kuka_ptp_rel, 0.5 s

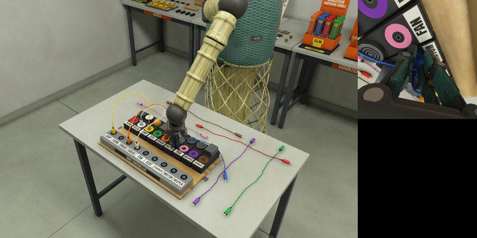R joints 113 1 -30 93 28 -47 139, 657 -492 82, -33 -2 -95, -1 -100 2, 14. Torso joints 814. Base. Camera 1741 -568 1034, -80 7 -60, 10 100 -1

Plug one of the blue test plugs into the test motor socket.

PTP_REL {A1 0.82, A2 -0.17, A3 -0.28, A4 0.57, A5 -0.13, A6 -0.27, A7 -0.17}
GRIP(0.4)
